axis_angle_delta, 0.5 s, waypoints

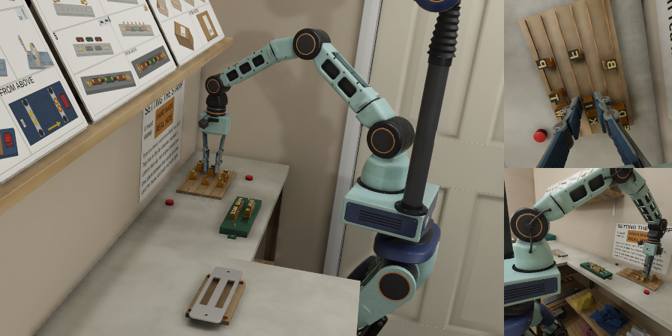R 618 -74 871, 0 0 -100, 98 22 0, 24. Base. Camera -293 1864 1665, 34 -87 -35, -91 -40 10

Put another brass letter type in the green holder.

position: 0.0 0.0 0.0; rotation: -0.59 -0.81 0.01 0.5; gripper: 1.2
base: 0.0 0.0 0.0
